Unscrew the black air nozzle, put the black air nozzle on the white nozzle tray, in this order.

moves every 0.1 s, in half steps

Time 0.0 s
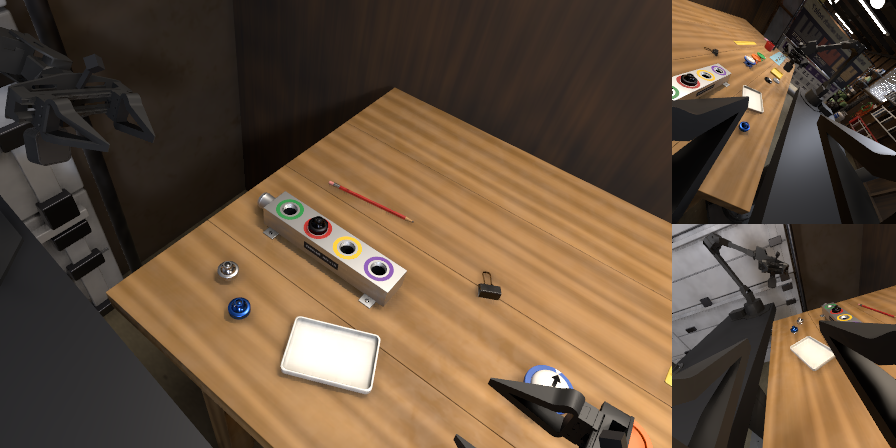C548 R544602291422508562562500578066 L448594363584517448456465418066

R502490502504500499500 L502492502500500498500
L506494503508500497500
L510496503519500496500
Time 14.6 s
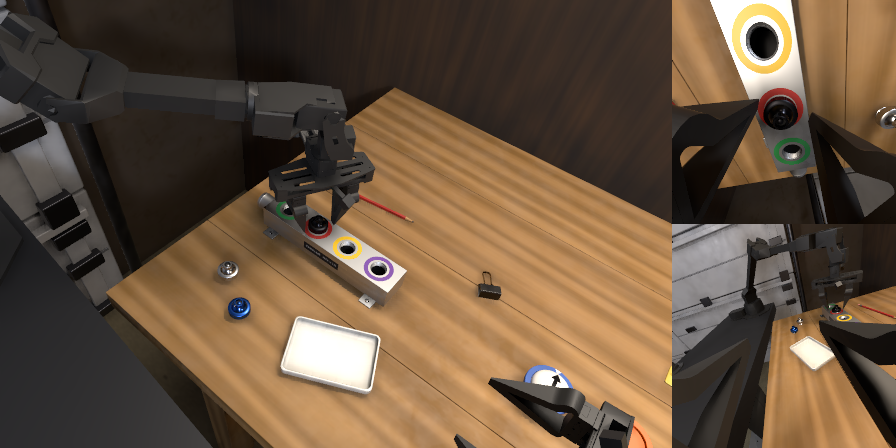C548 R544602291422508562562500578066 L507639373502600496404501471049

L508480501505642491500
L506480501505642491500
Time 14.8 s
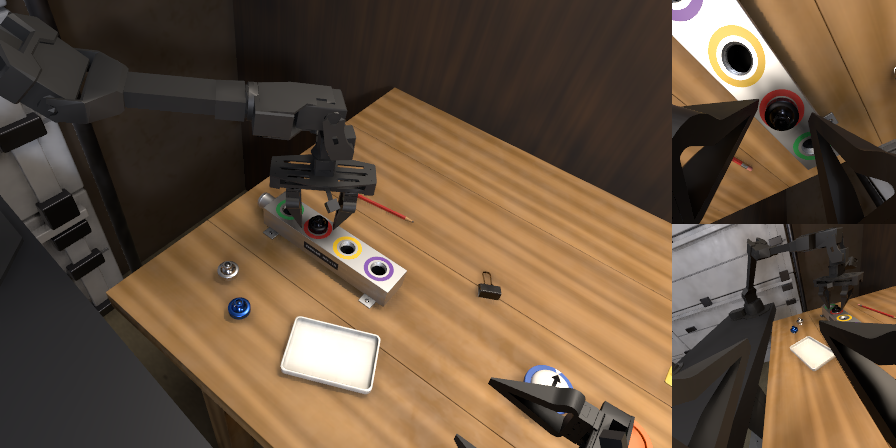C548 R544602291422508562562500578066 L507639373502600496401503513049

L508480501505642491500
L508480501506642489500
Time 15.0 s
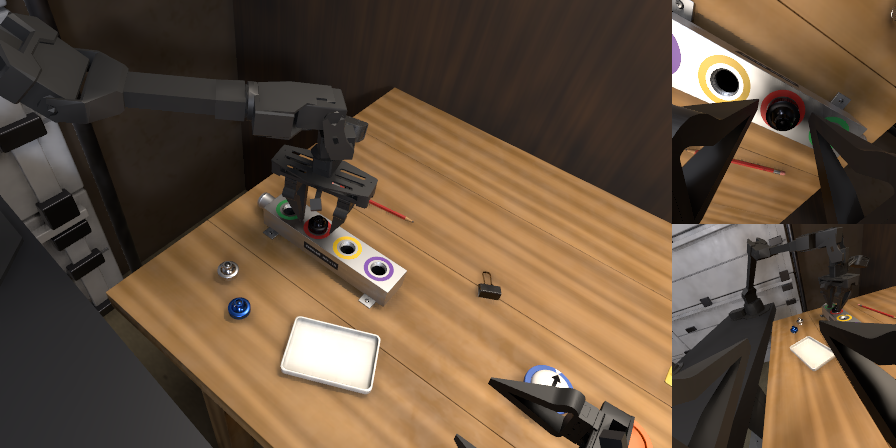C548 R544602291422508562562500578066 L507639373502600496414504552049

L508482501506642489500
L508482501506640489500
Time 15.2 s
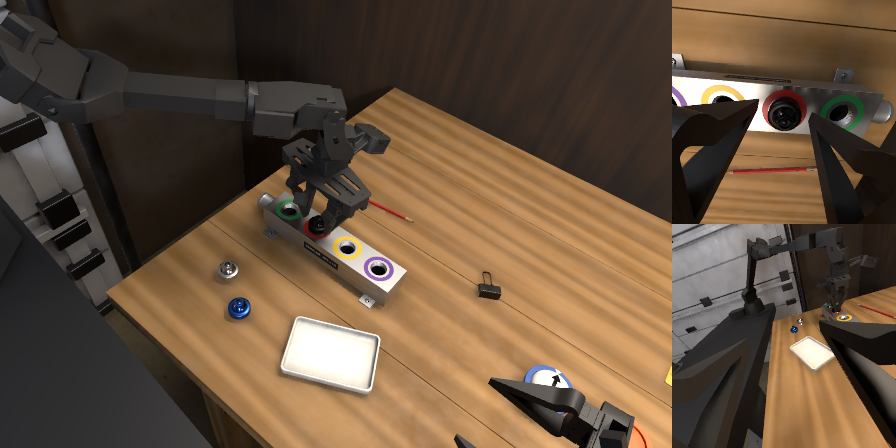C548 R544602291422508562562500578066 L507639373502600496443505582049

L508482501505640491500
L506482501505642491500
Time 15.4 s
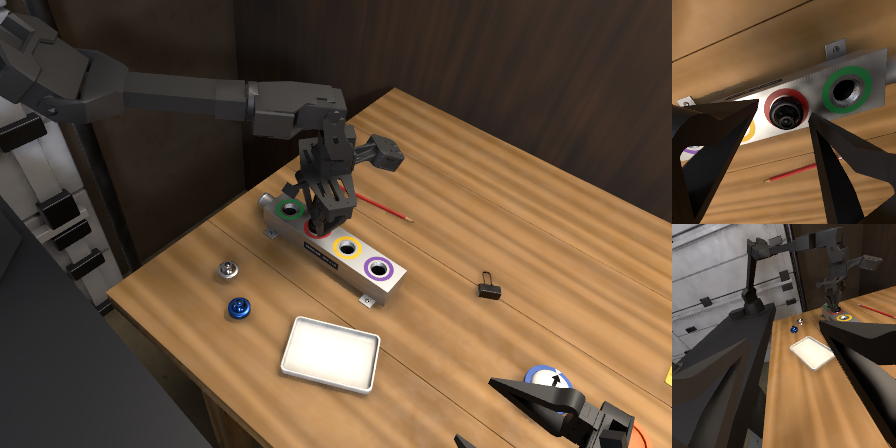C548 R544602291422508562562500578066 L507639373503600496481504598049

L506482501505642491500
L506482501505642491500
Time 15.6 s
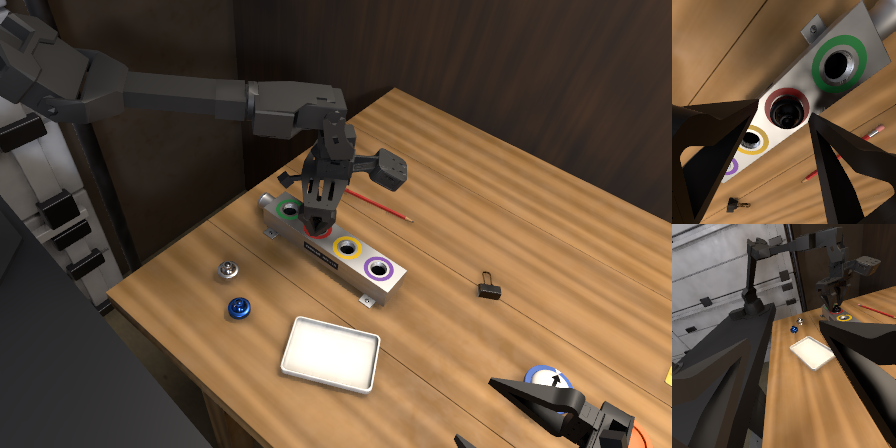C548 R544602291422508562562500578066 L507638373502600496523503597049

L506482501505642491500
L506482501505642491500
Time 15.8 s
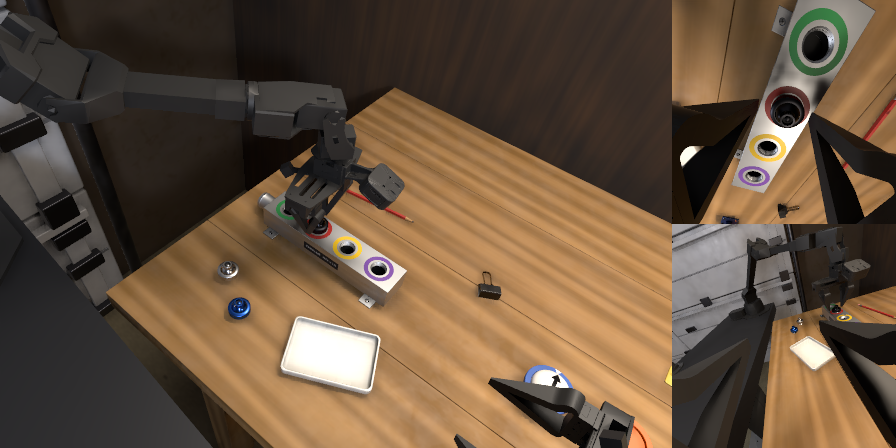C548 R544602291422508562562500578066 L507638373502600496560502580049

L506482501505642491500
L506484501505642491500
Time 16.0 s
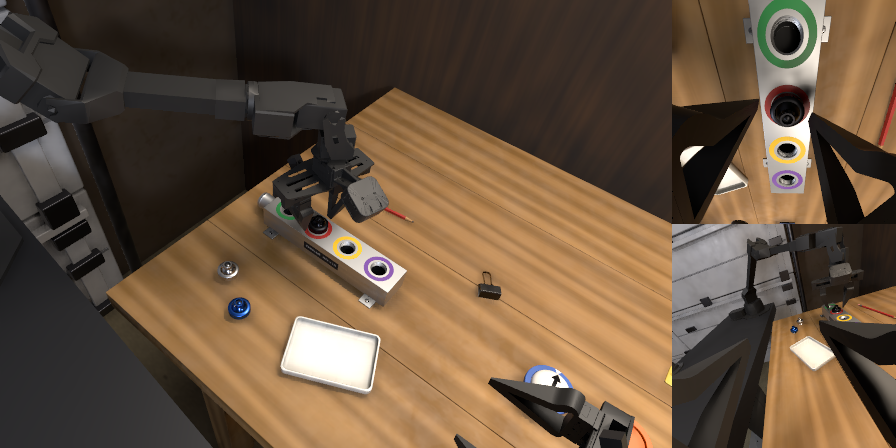C548 R544602291422508562562500578066 L507638373502600496587500548049

L506490501506642489500
L506498501506632489500
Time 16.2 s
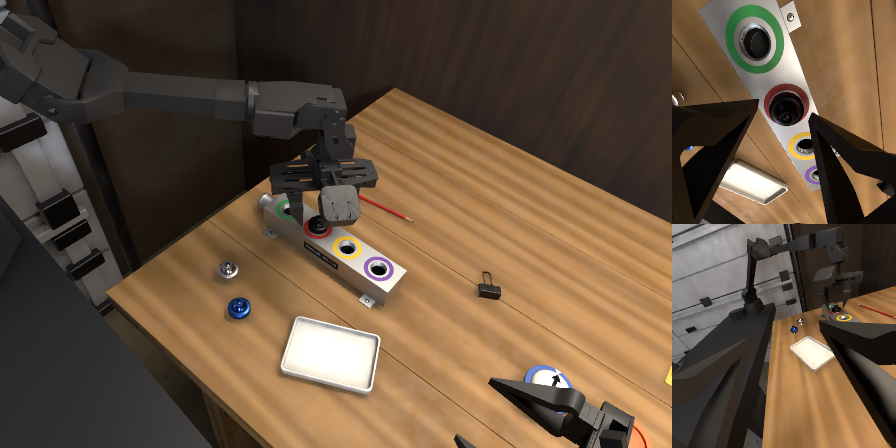C548 R544602291422508562562500578066 L507639373502600496600498509049

L506500501503594490500
L504492501503550492500
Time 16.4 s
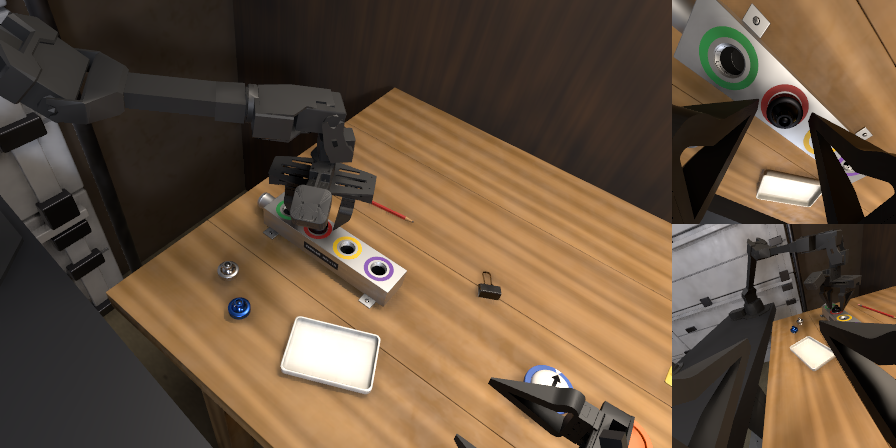C548 R544602291422508562562500578066 L507640373503600496597496474049

hold
L504484501
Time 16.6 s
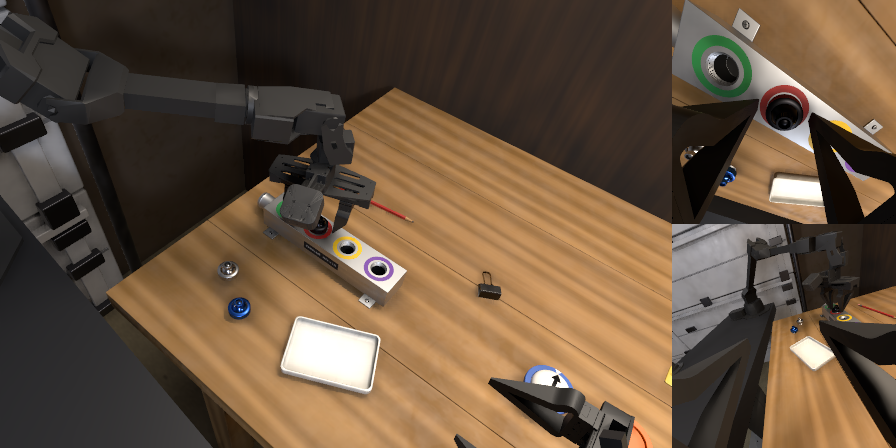C548 R544602291422508562562500578066 L507641373503600496595496468049

L506480501501502496476
hold
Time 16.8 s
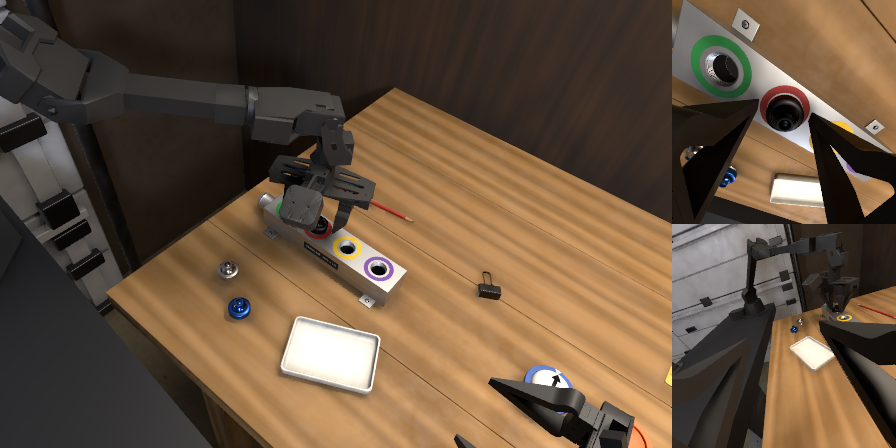C548 R544602291422508562562500578066 L507641373503600496594496467043

hold
hold
L506478501501496496500
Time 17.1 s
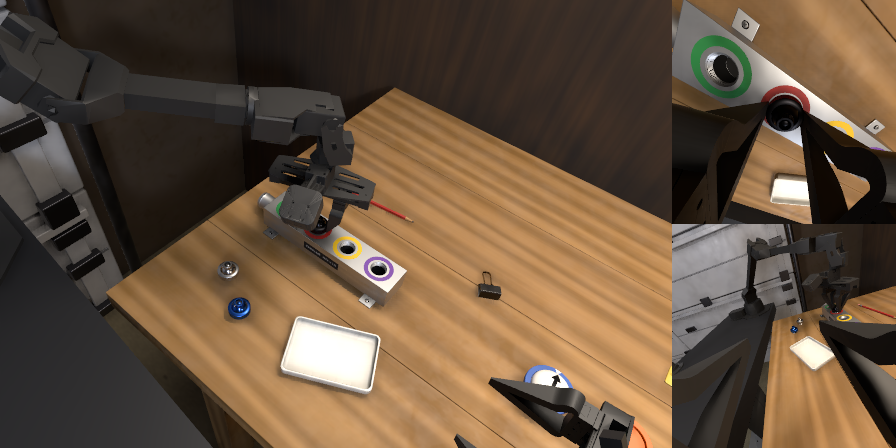C548 R544602291422508562562500578066 L507641373503600496594496467031

L506478501501482496500
L506478501499458496490
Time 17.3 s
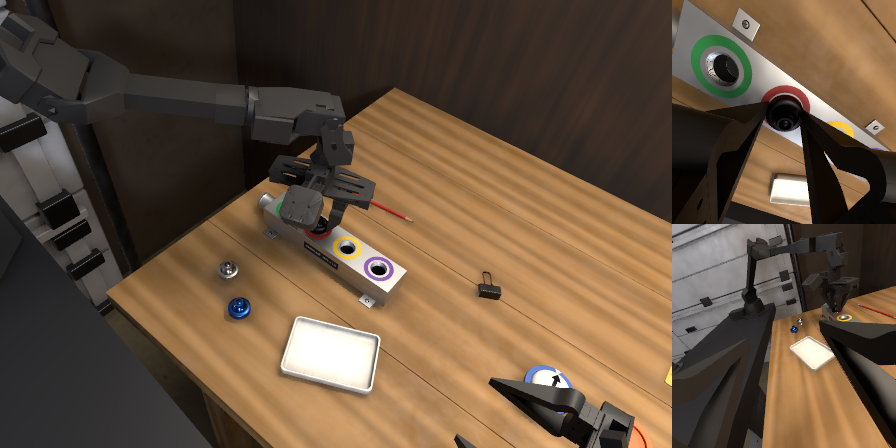C548 R544602291422508562562500578066 L507641373503600496595496469031

L506478501498424498500
L506478501496396499500
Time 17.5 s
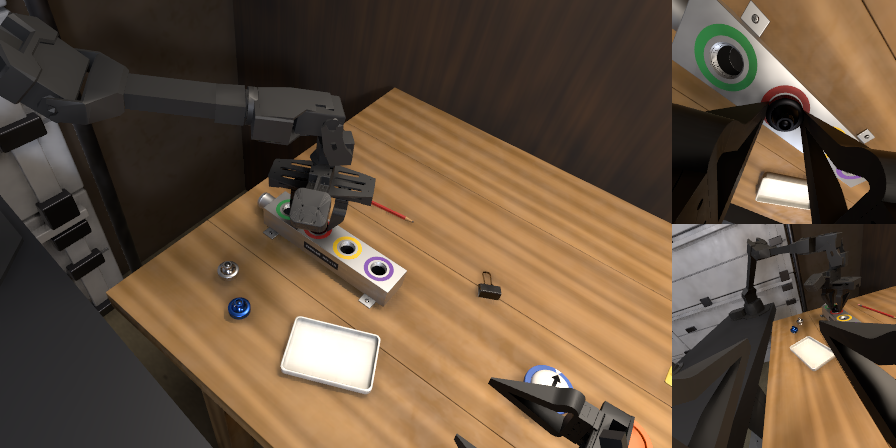C548 R544602291422508562562500578066 L507641373503600496599496487031

L504478501496372501500
L504478501494360501500
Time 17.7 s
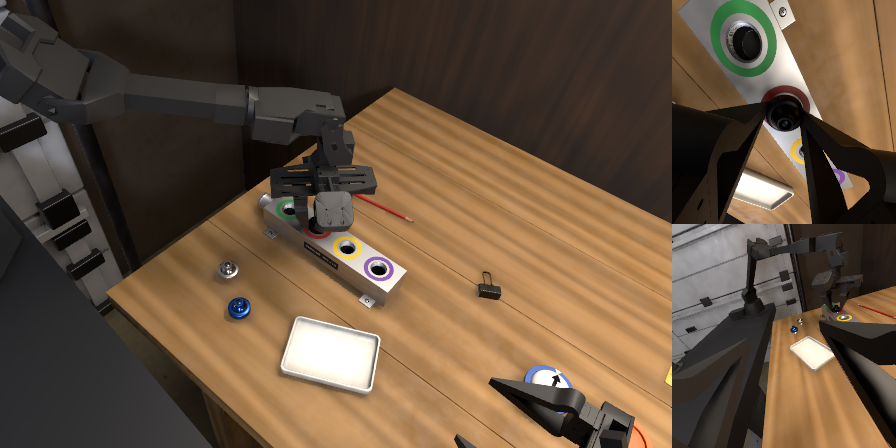C548 R544602291422508562562500578066 L507641373504600496598497522031

L502478500494352503500
L500478500494350503500
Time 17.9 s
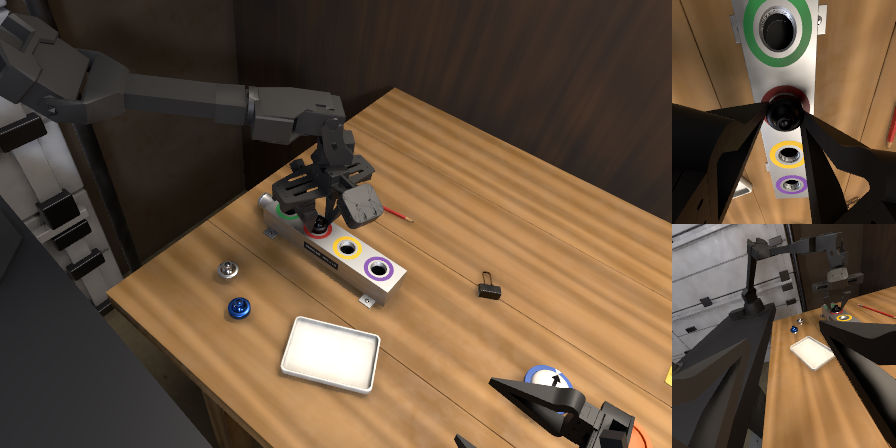C548 R544602291422508562562500578066 L508641373504600496580499561031

L500478498493348505500
L498478498493350505500
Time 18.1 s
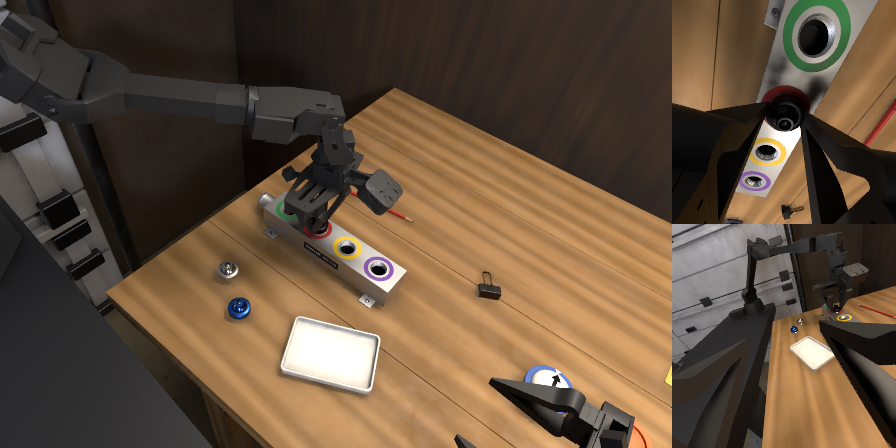C548 R544602291422508562562500578066 L508641373505600496546501589031

L498478498493350505500
L499478496493350505500
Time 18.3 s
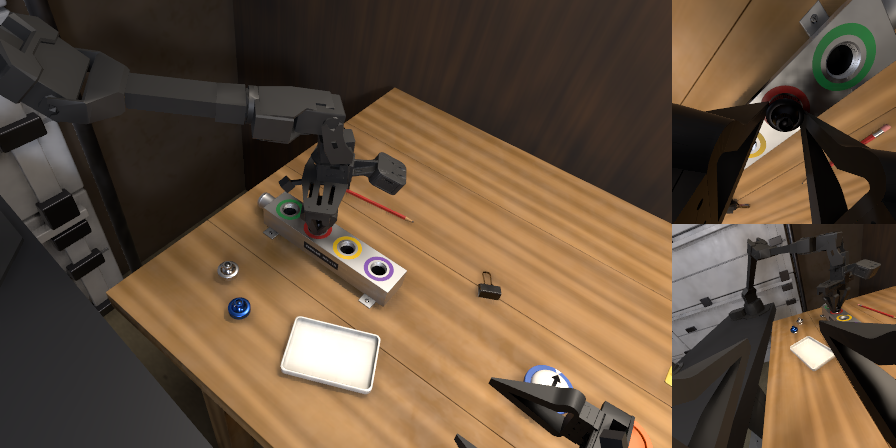C548 R544602291422508562562500578066 L508641374505600496502503600031

L497478494493350505500
L497478494491350505500
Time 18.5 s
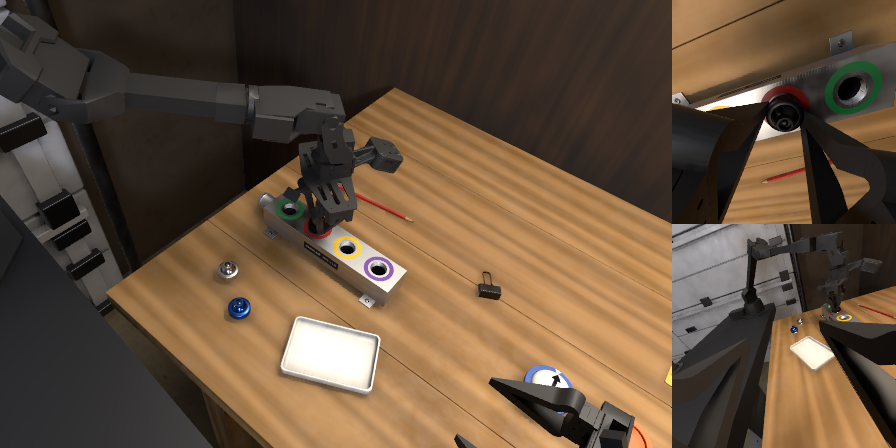C548 R544602291422508562562500578066 L508641374505600497459505591031

L497476492491352505500
L499476490491352505500
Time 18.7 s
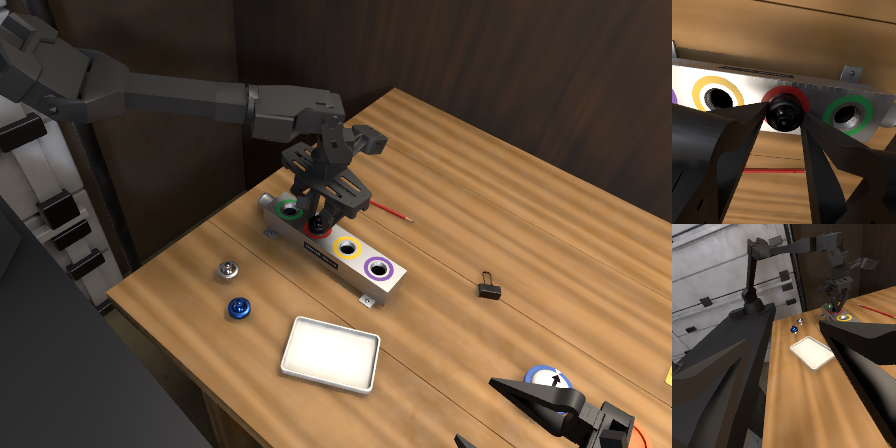C548 R544602291422508562562500578066 L508641374504600497424505565031

L499476490491352505500
L502476488491352505500
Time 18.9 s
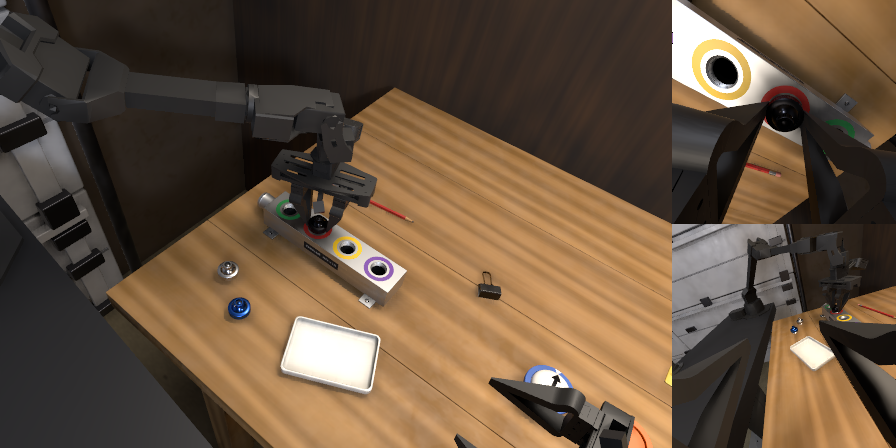C548 R544602291422508562562500578066 L507641375504600497403505525031

L502476488494352503500
L504476488494352503500
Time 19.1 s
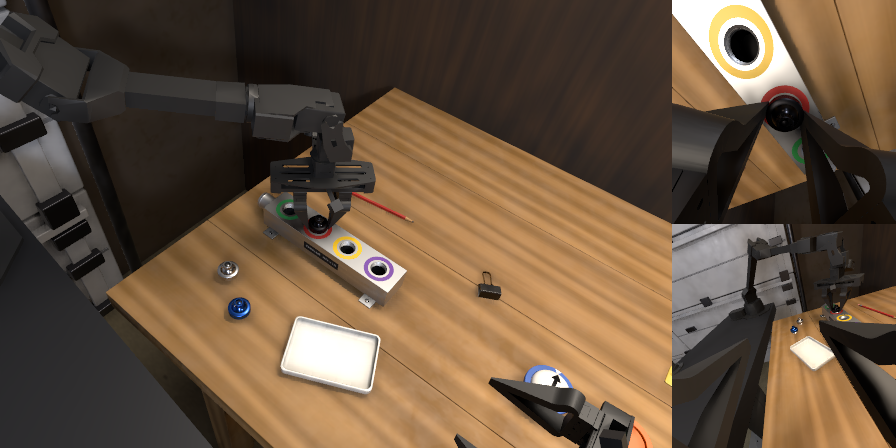C548 R544602291422508562562500578066 L507641375503600496402503481031

L504476488494352503500
L506476489494354501500
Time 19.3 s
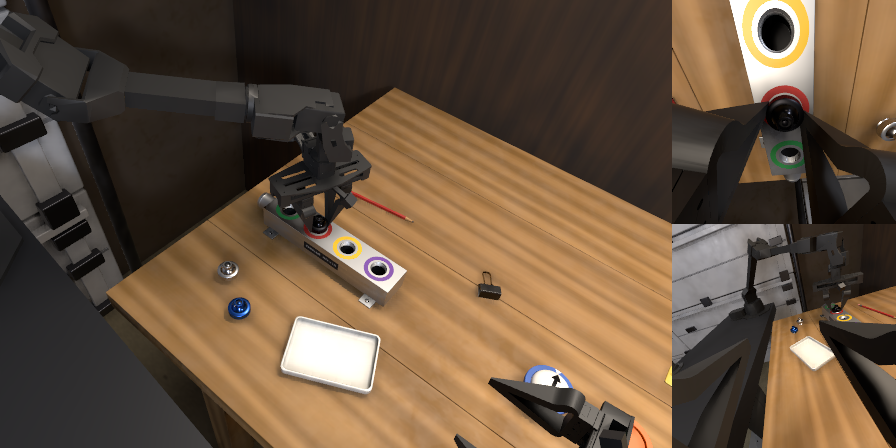C548 R544602291422508562562500578066 L507641374503600496419500441031

L506474489494362501500
L508474489496376499500
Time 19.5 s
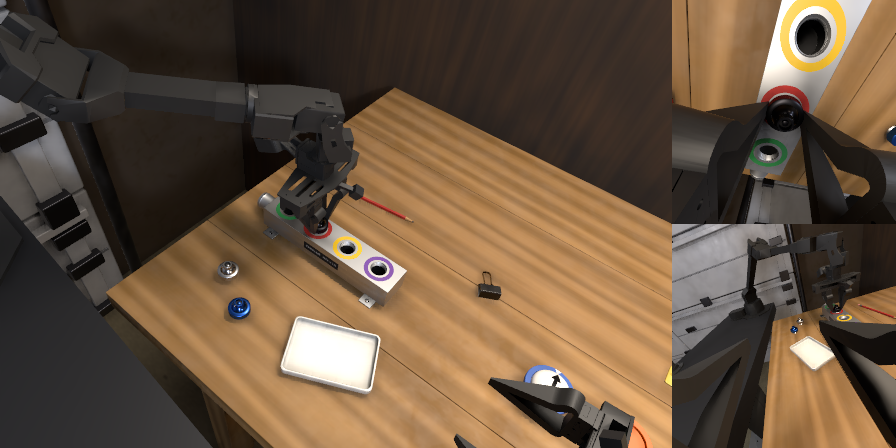C548 R544602291422508562562500578066 L506641374502600496451498413031

L507474491496404499500
L509474491498434498518
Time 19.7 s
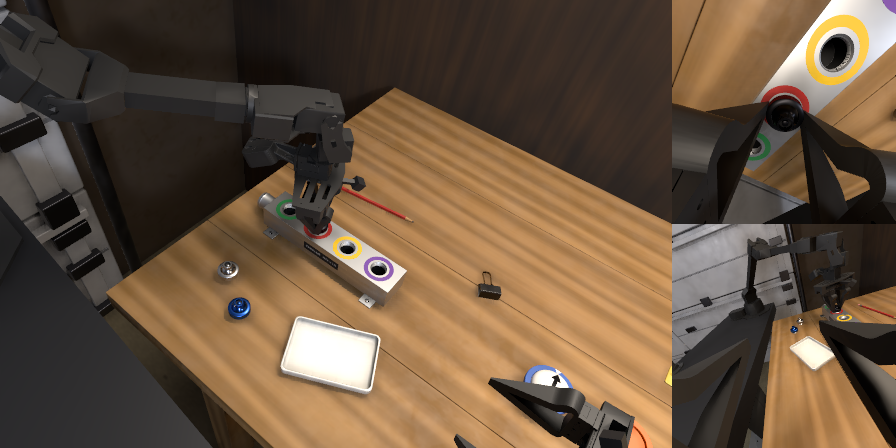C548 R544602291422508562562500578066 L506641374502600496482497402031

L509470493499464496500
L509468493501492496500
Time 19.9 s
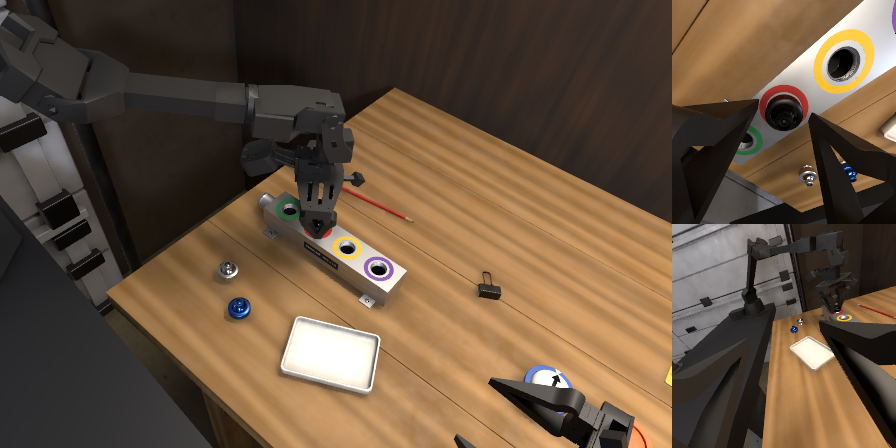C548 R544602291422508562562500578066 L506640373502600496496496400049

L508466497501542494500
L508466499503592490500
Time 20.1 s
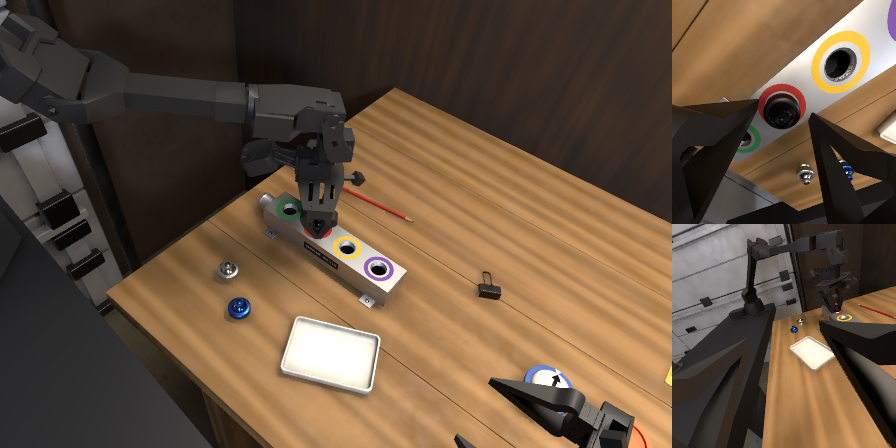C548 R544602291422508562562500578066 L506640373502600496491496400049

L508472499503628490500
L510474499506638489500
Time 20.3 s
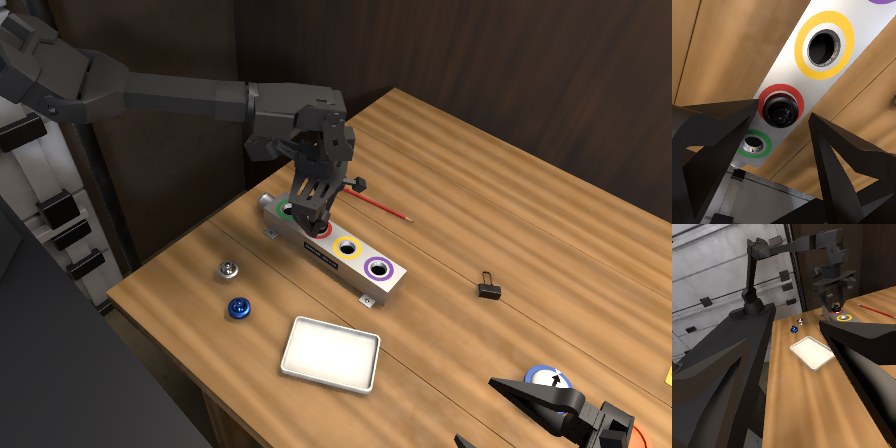C548 R544602291422508562562500578066 L506639373501600496457497410049

L510474499506640489500
L508476499506642489500
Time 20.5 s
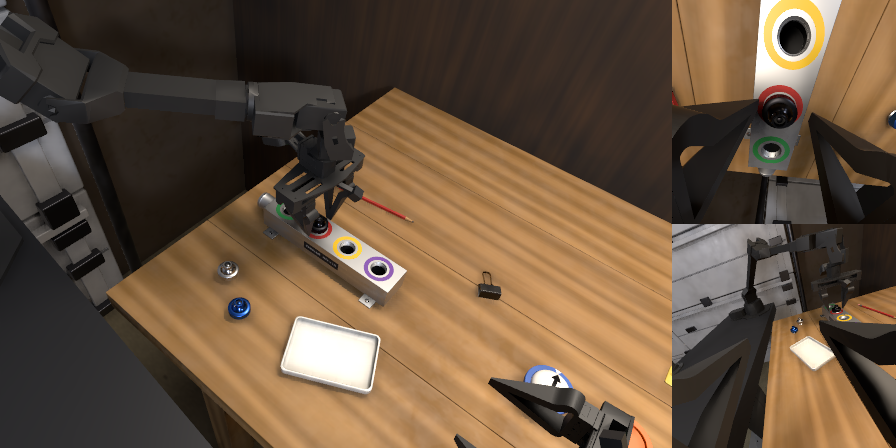C548 R544602291422508562562500578066 L506639373501600496425498434049

L508478499506644489500
L508478499504644488500
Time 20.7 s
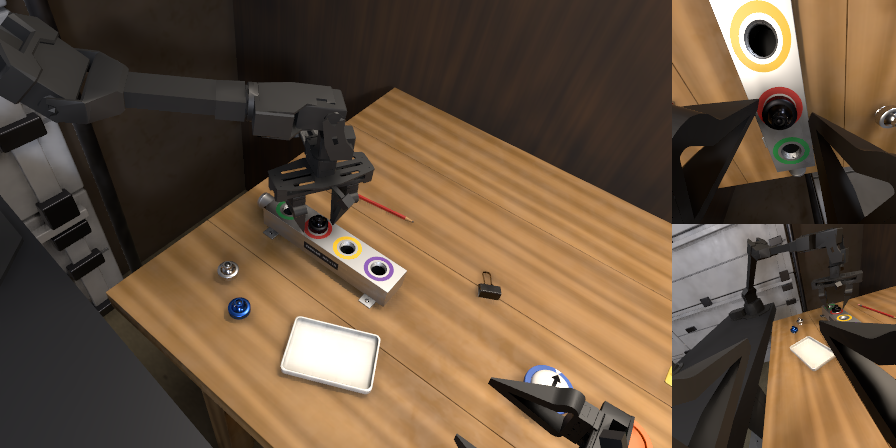C548 R544602291422508562562500578066 L506639373501600496404500471049

L508478499504642488500
L510478499504640488500
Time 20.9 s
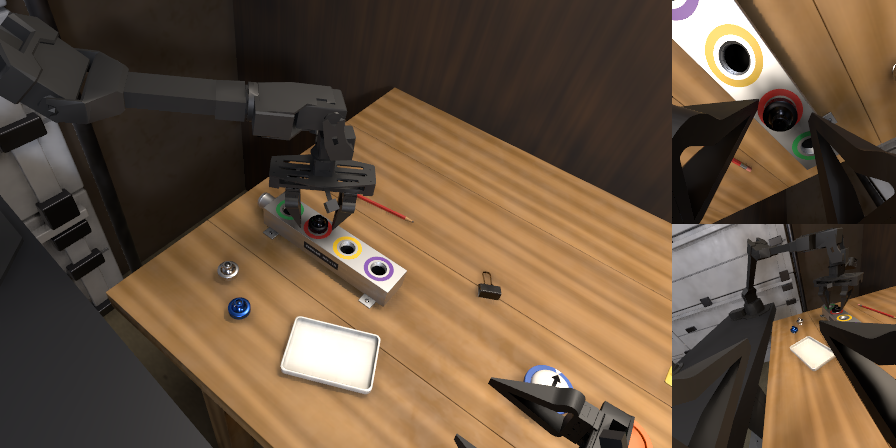C548 R544602291422508562562500578066 L506639373502600496401502513049

L510478499506640489500
L510478501506640489500
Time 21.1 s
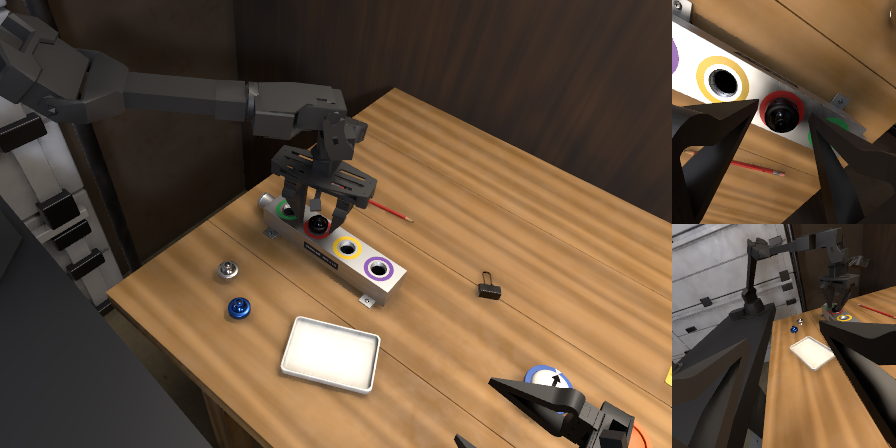C548 R544602291422508562562500578066 L507639373502600496414504551049

L508478501506642489500
L508478499506644489500
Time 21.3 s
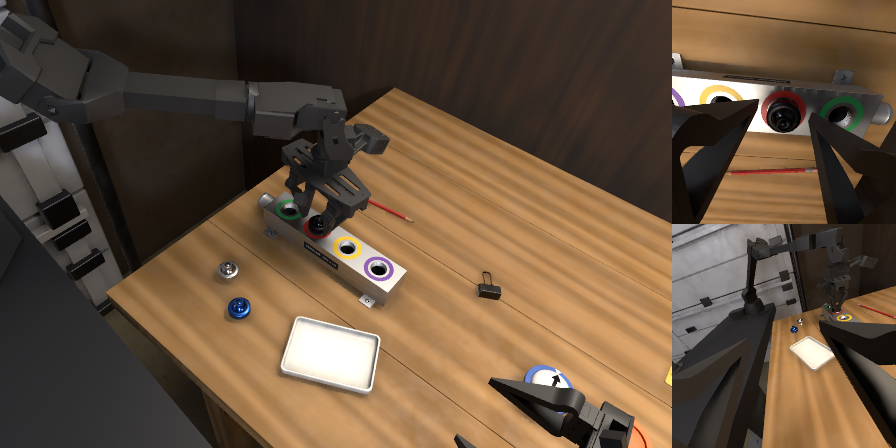C548 R544602291422508562562500578066 L507639373502600496443504582049

L508478499506642489500
L508478499506642489500
